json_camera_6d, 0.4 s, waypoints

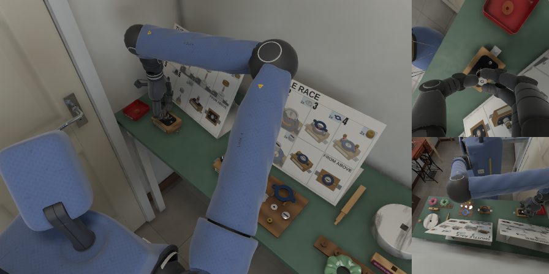R -165 -97 1234, 7 65 76, 18 -75 63, 3, tips 0 -15 159, 15 9 160, -15 13 160. Base. Camera 930, -6 -65 -76
{"arm": {"position": [-0.165, -0.097, 1.234], "rotation": [-0.981, -0.096, 0.168, 0.182, -0.753, 0.632], "gripper": 0.003, "thumb": [0.000, -0.015, 0.159], "index": [0.015, 0.009, 0.160], "middle": [-0.015, 0.013, 0.160]}, "base": [0.000, 0.000, 0.000]}

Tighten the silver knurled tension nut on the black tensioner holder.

{"arm": {"position": [-0.163, -0.097, 1.233], "rotation": [-0.992, -0.045, 0.121, 0.112, -0.760, 0.640], "gripper": 0.007, "thumb": [0.000, -0.017, 0.159], "index": [0.015, 0.012, 0.160], "middle": [-0.015, 0.016, 0.160]}, "base": [0.000, 0.000, 0.000]}
